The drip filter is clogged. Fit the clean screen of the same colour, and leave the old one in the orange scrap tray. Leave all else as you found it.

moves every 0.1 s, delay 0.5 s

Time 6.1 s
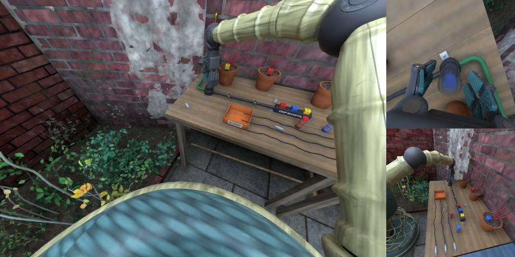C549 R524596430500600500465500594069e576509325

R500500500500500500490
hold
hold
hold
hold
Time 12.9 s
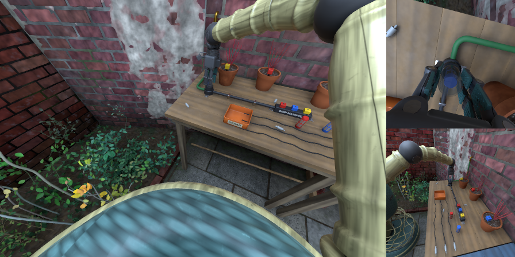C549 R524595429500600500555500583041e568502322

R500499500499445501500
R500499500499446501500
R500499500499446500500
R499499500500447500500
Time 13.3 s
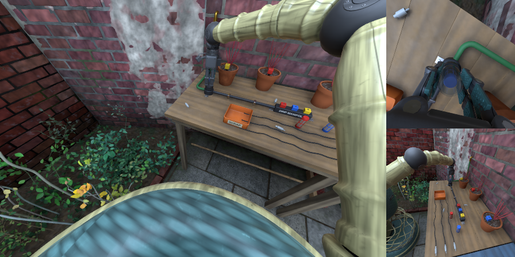C549 R524595429501600500502500600041e580512325

R499499500500447500500
R500499500499447500500
R500499500499447500500
R499499500499446500500
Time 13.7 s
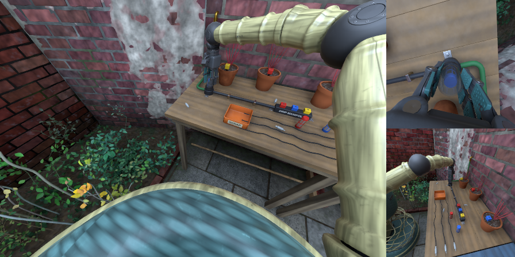C549 R524595429500600500428500570041e586518327

R499499500500446500500
R499499500500447500500
R499499500500447500500
R499499500500447500500
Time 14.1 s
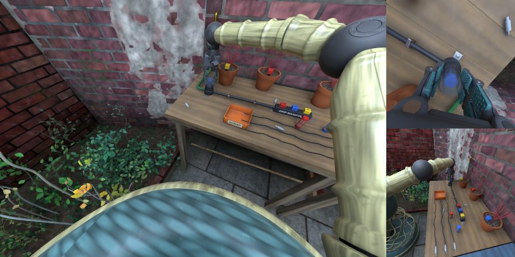C549 R524595429500600500400500497041e590525329

R499499500500446500500
R499499500499446500500
R499499500499447500500
R499499500499448500500
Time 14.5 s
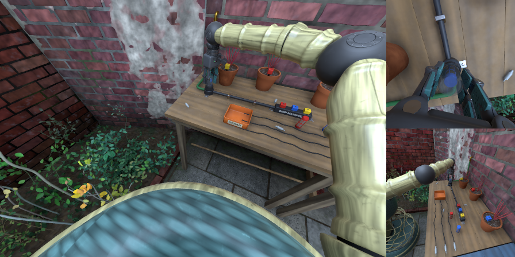C549 R524595429500600500432500426041e592530330

R499499500499449500500
R499499500499449500500
R499499500499449500500
R499498500499449500500
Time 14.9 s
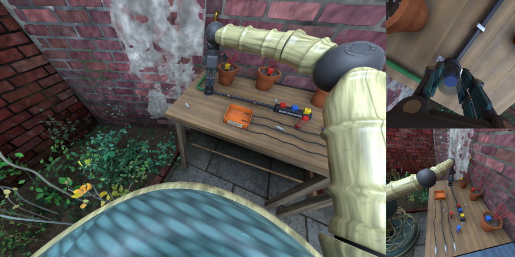C549 R524595429500600500506500400041e594535331

R499498499499449500500
R499498499499454500500
R499498499499472500500
hold
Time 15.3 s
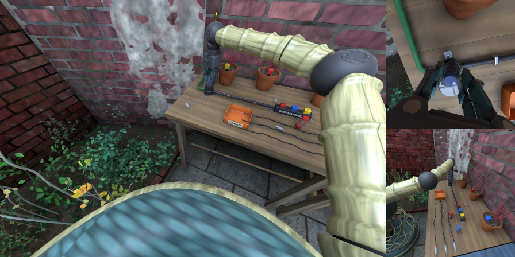C549 R524594429500600501574500433041e595539331

hold
R500499500500500500500
hold
hold
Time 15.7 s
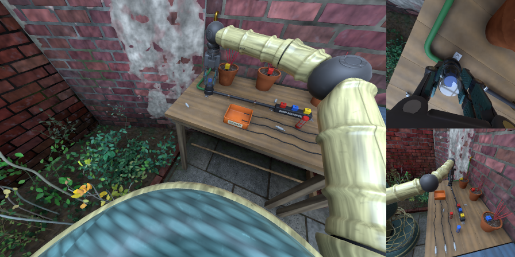C549 R524594429500600500600500495041e596542332

hold
hold
R500500500
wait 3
R499499500500521500515e497489498
R499499499500543500500
R499499499500551499500
R500500500500551500500
R500499501500551500500
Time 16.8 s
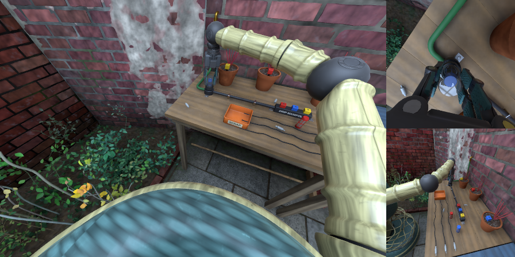C549 R524594429499600500600501499041e596542332

R500500500500551500500
R499500499500551500500
R500500499500551500500
R500499500500551500500
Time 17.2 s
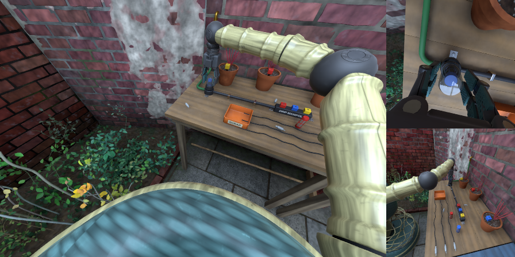C549 R524594429500600500576500435056e594536331

R500500500500552500500
R500500500500553500500
R500499500500554500500e495485496
R500499500501553500500
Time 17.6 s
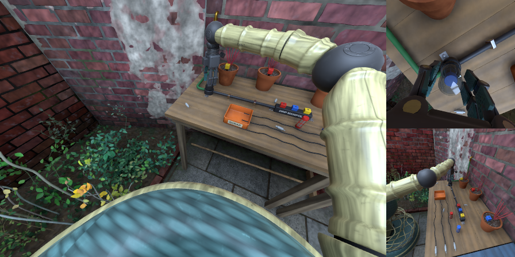C549 R524594429500600500510500400056e593532330

R500499500501553500500
R500500500500553500500
R500500500500554500500
R499499500500554500500
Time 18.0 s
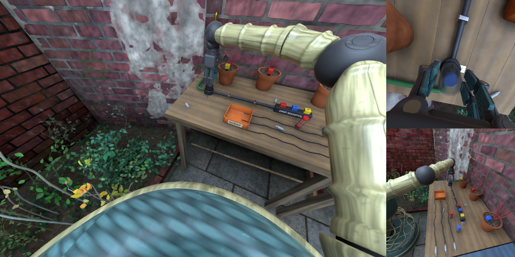C549 R524594429500600500436500423056e591528329

R500499499500553500500
R501500500500553500500
R500500500500554500500e488484495
R499500499500554500500
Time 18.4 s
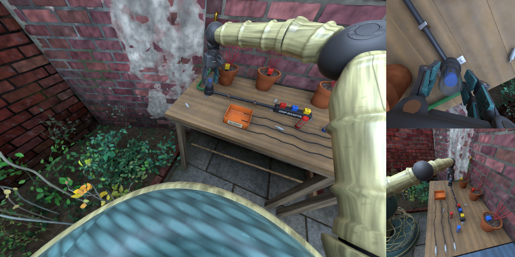C549 R524595429500600500400500493056e588522328

R499499499500553500500
R500499500500554500500
R500499500500555500500
R499499500500556499500
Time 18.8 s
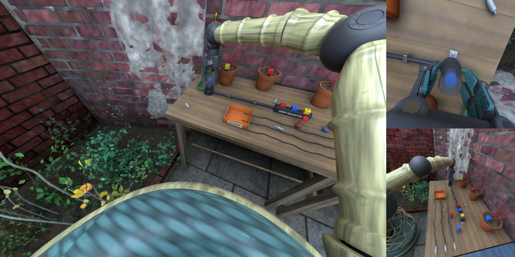C549 R524595429500600500426500567056e584516327

R500500500500556499500
R501500500500545500460e484487496
R500500500500521500460
R500499500500493500460e506504501
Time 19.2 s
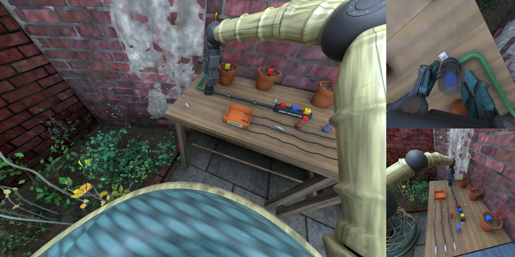C549 R524594429500600500498500600056e578510325

R499500499500466500460
R500500499500450500500
R500500499500444500500
R500500500500443501500
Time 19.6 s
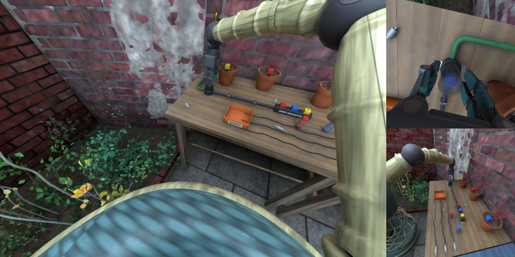C549 R524594430500600500556500583041e572505323

R500500500500444501500
R499500500500445501500
R499499500500447500500
R499499500500447500500
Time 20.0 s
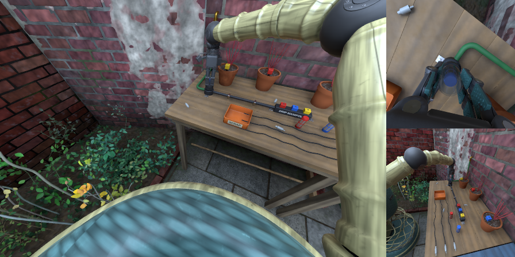C549 R524594429501600500496500600040e579511325

R499499500499446500500
R500499500499446500500
R500499500499447500500
R499499500500447500500
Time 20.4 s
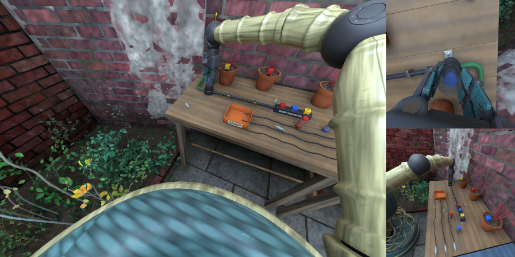C549 R524594429501600500424500565040e585517327

R499499500500447500500
R499499500500447500500
R499499500500446500500
R499499500500446500500
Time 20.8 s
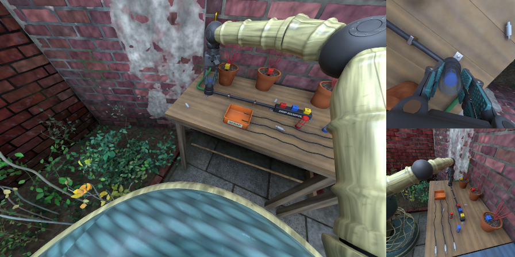C549 R524594429500600500400500491040e589524328

R499499500500447500500
R499499500500447500500
R499499500499447500500
R499499500499447500500
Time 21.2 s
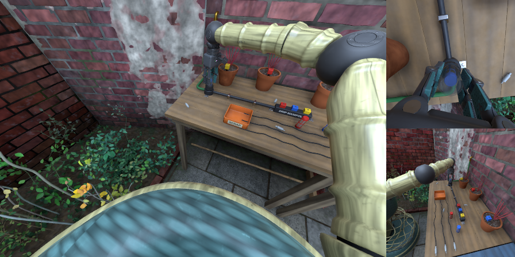C549 R524594429500600500437500422040e592529330

R499499500499448500500
R499499500499449500500
R499499500499449500500
R499499500499449500500
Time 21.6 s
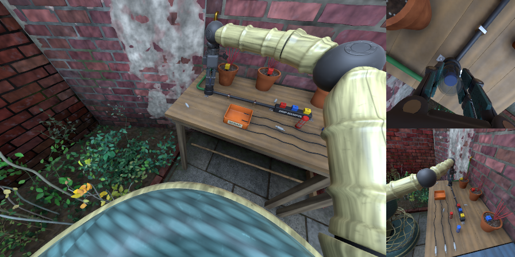C549 R524594429500600500512500401040e594534331

R499499500499449500500
R499499500499451500500
R499499500500468500500
R499499500500488500500
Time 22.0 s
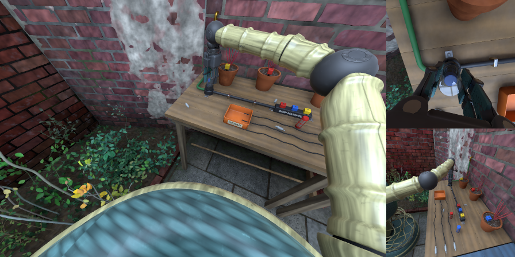C549 R524594429500600501578500437040e595538331

hold
hold
R500500500
hold
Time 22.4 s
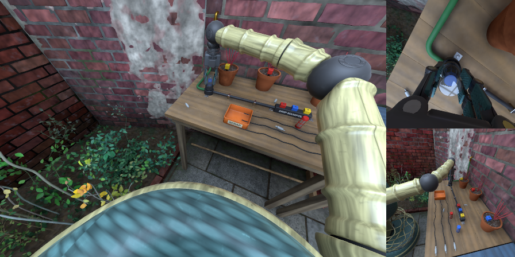C549 R524594429500600500600500497040e596541332

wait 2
R499500500500521500515e497489498
R499499500500543500500
R499499499500551500500
R500500500500551500500
R500500500500551500500
R499500500500551500500
